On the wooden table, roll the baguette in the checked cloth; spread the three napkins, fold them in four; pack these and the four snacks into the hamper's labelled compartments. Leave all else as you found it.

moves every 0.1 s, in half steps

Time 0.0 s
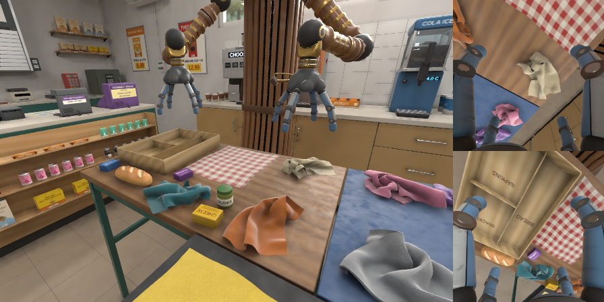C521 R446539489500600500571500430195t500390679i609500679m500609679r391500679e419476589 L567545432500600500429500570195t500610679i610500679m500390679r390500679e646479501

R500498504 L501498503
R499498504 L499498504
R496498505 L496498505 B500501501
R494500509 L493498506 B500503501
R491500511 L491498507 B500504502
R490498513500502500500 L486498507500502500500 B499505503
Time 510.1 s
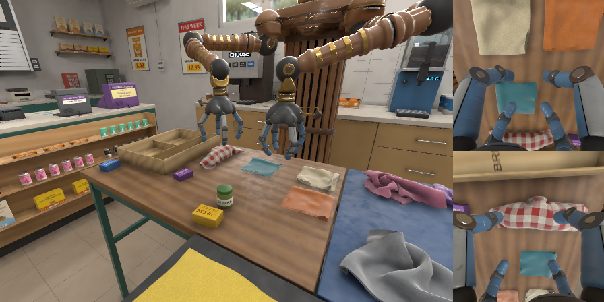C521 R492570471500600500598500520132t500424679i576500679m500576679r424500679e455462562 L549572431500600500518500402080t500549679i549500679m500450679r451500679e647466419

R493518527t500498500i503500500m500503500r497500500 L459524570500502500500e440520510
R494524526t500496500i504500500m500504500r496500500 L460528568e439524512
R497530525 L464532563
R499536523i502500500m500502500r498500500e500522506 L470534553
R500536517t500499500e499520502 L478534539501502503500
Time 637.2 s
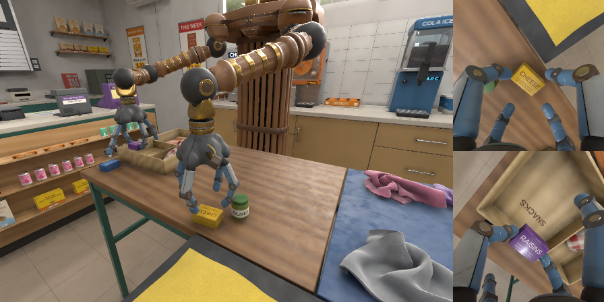C521 R395576468500600500586500450060t500461679i615500677m500541678r373500672e384501573 L485580367500600500457500409091t500555679i555500679m500445679r445500679e564480430

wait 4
R504498501 L503498503
hold
hold
R502498501
hold
hold
R501500503t500507497m500490497 L501500503
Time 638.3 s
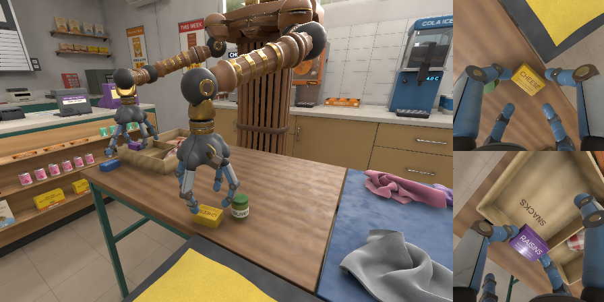C521 R395576468500600500587500450060t500461679i615500677m500541678r373500672e385501572 L485580367500600500458500409091t500555679i555500679m500445679r445500679e564480430

R501506503 L503506503
R501516503 L503514503
R502524501 L503520503
R502528501e506508490 L502524505e480516507
R499528502 L504526506e480516507
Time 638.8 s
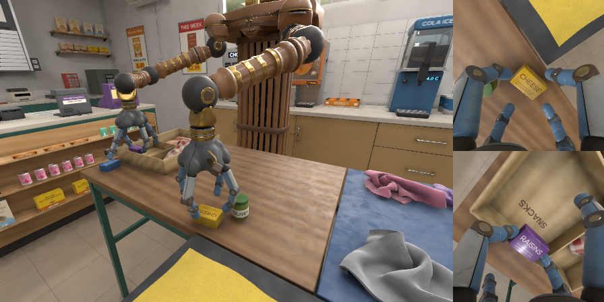C521 R395581468500600500587500450060t500462678i615500677m500542679r373500672e385503572 L485585367500600500457500409091t500555679i555500679m500445679r445500679e564483430

R499526502 L503524503
R501524503 L503522503t500499500
R504524501 L503520503
R504522501500502500500 L503518503i498500499m500502499r502500499
R501518503 L501516503t500499500i499500500m500501500r501500500
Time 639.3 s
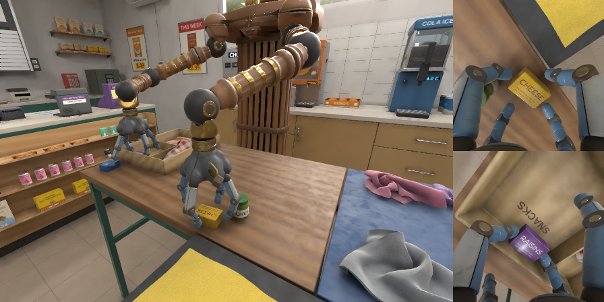C521 R395589468500600500586500449060t500462678i615500677m500542679r373500672e387506572 L486591367500600500458500409090t500555679i555500679m500445679r445500679e562486432

R499516502 L501512503r501500500
R502514501 L501506503
R504510501 L501502503
R504506501
hold
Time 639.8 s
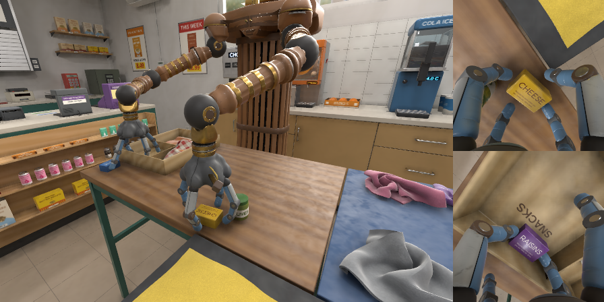C521 R395592468500600500586500449060t500461679i615500677m500541678r373500672e388508572 L486594367500600500457500410088t500554679i554500679m500446679r446500679e561488432

hold
Rt500505498m500493497 Lt500497500i497500500m500503500r503500500
Rt500502499m500498499r499500500 Lt500497499i495500499m500505499r504500499
R504500501t500499500m500501500 Lt500494499i491500498m500510498r509500498
Rt500499500m500502500 Lt500499500i498500500m500502500r502500500
Rt500499500m500503500r500500501 Li501500501m500498501r499500501
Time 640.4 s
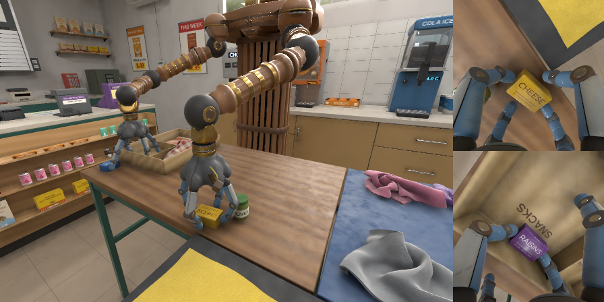C521 R395592468500600500586500449063t500459679i615500677m500541678r373500672e388508572 L486594367500600500457500409076t500549678i547500678m500453678r452500678e561488432

Rr500500501 Li503500501m500496501r497500501
Rt500499499m500504500r501500501 Lt500498500i499500500m500501500r501500500
Rt500498500m500506501 Li496500499m500505499r504500499
Rt500498499m500507501 Lt500495499i491500498m500510498r509500498
Rt500499500m500508501 Lt500499500i499500500m500501500r501500500
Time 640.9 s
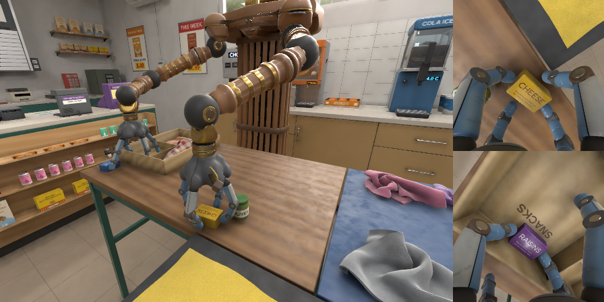C521 R395592468500600500586500449066t500456679i615500677m500542678r373500672e388508572 L486594367500600500457500409073t500548678i546500678m500454678r453500678e561488432

Rm500508501 Lt500497499i496500499m500503499r504500499
Rm500507501 Lt500495499i492500498m500506498r508500498
Rm500506501 Li491500497r509500497
Lt500495499i490500497m500507498r510500497
Lt500499500i494500498m500501500r506500498
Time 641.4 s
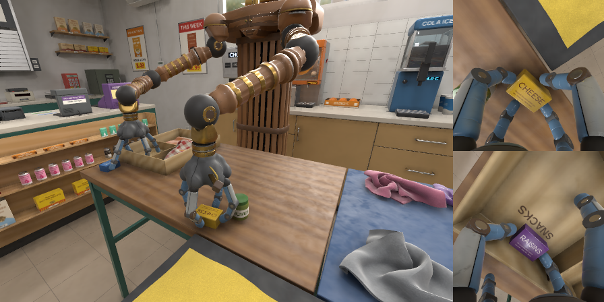C521 R395592468500600500586500449070t500456679i615500677m500546678r373500672e388508572 L486594367500600500457500409060t500542677i545500678m500462676r455500678e561488432

Rm500505501 Lt500499500i492500498m500501500r509500498
Lt500499500i491500498m500501500
hold
hold
Li491500497
hold
Rm500504501
hold
hold
Rm500504501
hold
hold
Rm500503501
hold
hold
hold
hold
Rm500502500
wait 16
Rm500502500
hold
hold
hold
hold
hold
hold
Rm500503500
hold
hold
Rm500504501
hold
hold
hold
hold
Lt500502500i494500498m500498501r506500498
Rm500504501 Lt500501500i492500498m499500500r509500498
Lt500500499i491500497r509500497
Lm500501499
Lt500499500
Lr509500497
hold
hold
Rm500504501
hold
hold
hold
Rm500503501
hold
hold
hold
hold
hold
hold
hold
hold
Rm500502500
hold
hold
hold
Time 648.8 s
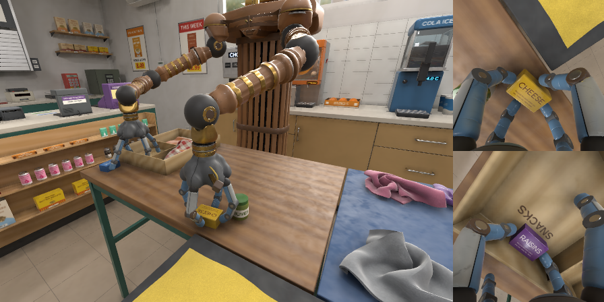C521 R395592468500600500586500449070t500456679i615500677m500546679r373500672e388508572 L486594367500600500457500409056t500540677i545500678m500464675r455500678e561488432

hold
hold
hold
hold
Rm500503500
hold
hold
hold
hold
hold
Rm500504501
hold
hold
hold
hold
hold
hold
hold
hold
hold
hold
hold
hold
hold
hold
Lt500502500i494500498m500497501r506500498
Lt500501500i492500498m500499501r509500498
Lt500499500i491500497m500501500r509500497
Lt500499500
hold
hold
hold
hold
hold
hold
hold
hold
hold
Rm500504501
hold
hold
hold
hold
hold
hold
hold
hold
Rm500503500
hold
hold
hold
hold
hold
hold
hold
hold
Rm500504501
hold
hold
hold
hold
hold
Rm500503501
hold
hold
hold
hold
hold
hold
hold
hold
hold
hold
hold
Rm500502500
Lt500502500i494500498m500497501r506500498
Lt500501500i492500498m500499500r509500498
Lt500499500i491500497m500501500
Rm500503500 Lt500499500m500501500
Lm500501500r509500497
hold
hold
hold
Rm500504501
hold
hold
hold
hold
hold
hold
hold
Rm500504501
hold
hold
hold
hold
hold
hold
hold
Rm500503501
hold
hold
hold
hold
hold
Rm500503500
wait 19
Lt500502501i494500499m500497501r506500499
Lt500501500i492500498m500499500r508500498
Lt500499500i491500498m500501500r509500498
Li491500497r509500497
Li491500497
hold
Lr509500497
hold
hold
hold
hold
hold
Rm501504501
hold
hold
hold
hold
hold
Rm500503500
hold
hold
hold
hold
hold
hold
hold
hold
Rm500504501
hold
hold
hold
hold
hold
Rm500503501
hold
hold
hold
hold
Rm500503500
hold
hold
hold
hold
hold
hold
hold
hold
hold
hold
hold
Lt500503500i494500498m500497500r506500498
Lt500501500i492500498m500499500r509500498
Li491500497r509500497
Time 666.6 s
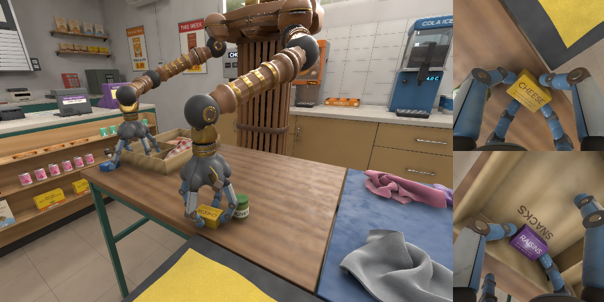C521 R395592468500600500586500449070t500456679i615500677m500546679r373500672e388508572 L486594367500600500457500409057t500540677i545500678m500464676r455500678e561488432

Lt500499500m500501500
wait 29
Rm500503501
hold
hold
hold
hold
hold
hold
hold
hold
hold
Rm500502500
hold
hold
hold
hold
hold
hold
hold
hold
hold
hold
hold
hold
hold
Rm501503500
hold
hold
hold
Rm500504501
hold
hold
hold
hold
hold
hold
hold
hold
hold
hold
hold
Rm500504501
hold
hold
hold
Rm500503501
hold
hold
hold
hold
hold
hold
hold
Rm500502500
hold
hold
hold
hold
hold
hold
hold
hold
hold
hold
hold
hold
hold
Rm500503500
hold
hold
hold
hold
hold
hold
Rm501504501
hold
hold
hold
hold
hold
Rm500504501
hold
hold
R504494501m500503501
R502486501
R502480501
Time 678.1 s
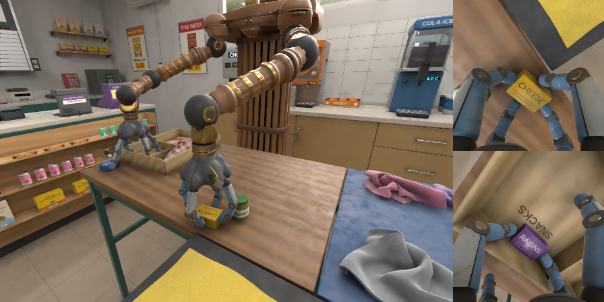C521 R395591468500600500586500449072t500456679i615500677m500547679r373500672e388508572 L486594367500600500457500409057t500540677i545500678m500464676r455500678e561488432

R502476501m500501500
R501472503t500499500i506500497m500498499r496500498
R499468504i518500491m500497499r490500493
R497464503i520500489r492500494e494480493
R496458500500498500500t500499500i516500490r488500490e493476491
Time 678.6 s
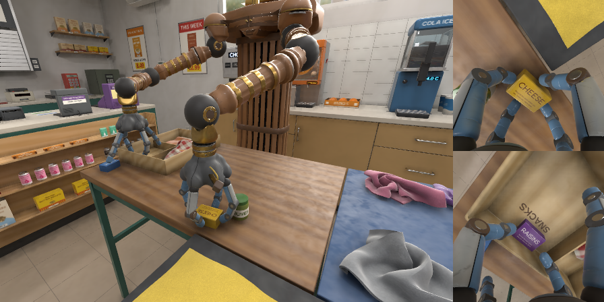C521 R395584468500600500586500449072t500455679i630500670m500546679r366500668e386504572 L486594367500600500458500409057t500540677i545500678m500464676r455500678e561488432

R496454499i514500490r489500491e495478491
R494458500i510500492r491500492e496478490
R492464499i508500493r495500495
R487476495501496498500t500503499i502500498m500495499r500500499
R480486492501494498500t500501500i502500498m500499500r496500497
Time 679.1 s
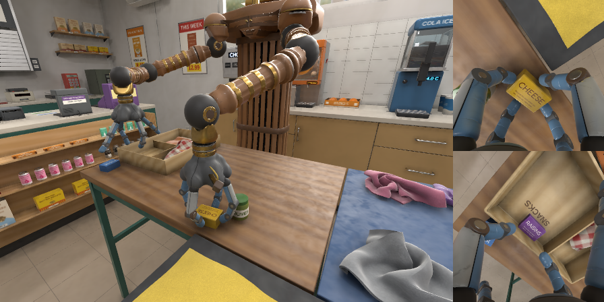C521 R393574467500600500587500450072t500454679i645500659m500546679r358500661e384498571 L486594367500600500458500409057t500540677i545500678m500464676r455500678e561488432

R467492487503494499500t500502500i501500500m500497500r495500496
R456496480503494499500t500500501i501500499m500500501
R449496477500494500500t500501500i500500501m500497500
R443496475500494500500t500501500i501500500m501500500
R447496477502494501500t500501500
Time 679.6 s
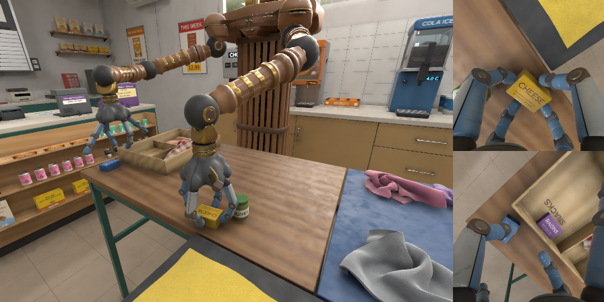C521 R379573461502600502590499456066t500457679i646500658m500542679r354500658e386495564 L486594367500600500458500409057t500540677i545500678m500464676r455500678e561488432

R452496479502494501500t500501500m500500501
R462500482499494502500t500502499i499500501m500496499e514484460
R470506488499496502500t500501500i501500500m500499500
R477510493499498502500t500502500i499500501m500496499
R485512494499498502500t500500501i500500499m500501501
